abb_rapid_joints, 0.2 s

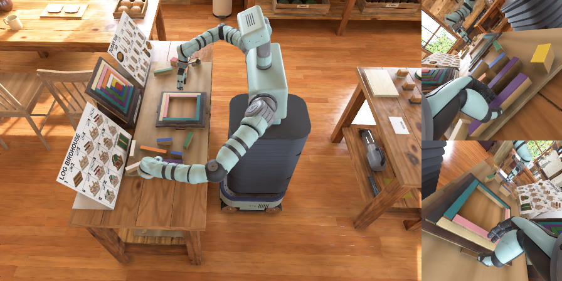R joints 47 68 -40 112 108 -76 -4, 458 -213 879, -1 -11 -99, 32 94 -11, 34, tips 13 16 105, 18 62 105, 4 62 105. L joints 57 66 -53 71 144 -87 -60, 526 329 837, 0 0 -100, 1 100 0, 14, tips 13 -26 104, 18 -53 105, 3 -53 105. Torso joints 218. Base. Camera 256 1052 2048, 2 -60 -80, -100 -3 -1
T_ROB_R: MoveAbsJ [47.4,67.8,-39.9,112.2,108.3,-76.0,-3.8], vmax, fine, tool0;
T_ROB_R: g_MoveTo 33.9;
T_ROB_R: Set_thumb [13.1,15.9,104.7];
T_ROB_R: Set_index [17.8,62.5,105.1];
T_ROB_R: Set_middle [3.7,62.2,105.2];
T_ROB_L: MoveAbsJ [57.1,66.1,-53.3,70.7,143.9,-86.7,-59.6], vmax, fine, tool0;
T_ROB_L: g_MoveTo 14.4;
T_ROB_L: Set_thumb [13.0,-26.1,104.3];
T_ROB_L: Set_index [17.9,-52.9,105.4];
T_ROB_L: Set_middle [3.5,-53.4,105.3];
Set_torso [217.9];
Set_base [0.0,0.0,0.0];

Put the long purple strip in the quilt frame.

T_ROB_R: MoveAbsJ [40.0,75.5,-36.0,116.4,98.7,-66.5,8.6], vmax, fine, tool0;
T_ROB_R: Set_thumb [13.2,15.3,104.7];
T_ROB_R: Set_index [17.7,62.5,105.1];
T_ROB_R: Set_middle [3.7,61.7,105.2];
T_ROB_L: MoveAbsJ [58.0,67.1,-53.1,72.0,144.6,-87.3,-57.8], vmax, fine, tool0;
T_ROB_L: g_MoveTo 0.5;
T_ROB_L: Set_thumb [14.9,-43.6,98.5];
T_ROB_L: Set_index [16.9,-40.8,101.3];
T_ROB_L: Set_middle [3.6,-46.9,102.6];
Set_base [0.2,0.1,0.0];
